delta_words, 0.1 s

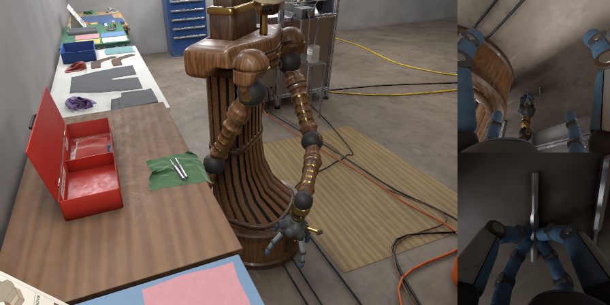R -253 1580 1368, -1 100 0, -93 -1 -38, 14, tips 0 -17 177, 15 4 176, 3 16 176, -14 -3 176. L 235 1181 1136, -17 98 6, 41 12 -90, 195, tips 0 109 179, 110 0 179, 0 -110 179, -110 0 179. Base. Camera 1599, -2 51 86, 100 3 0

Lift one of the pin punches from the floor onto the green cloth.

R right 1 up 1 tipaway 0 close 13t501510494i490487494m493491495r508508495 L right 0t500500500i500500500m500500500r500500500 B500500500
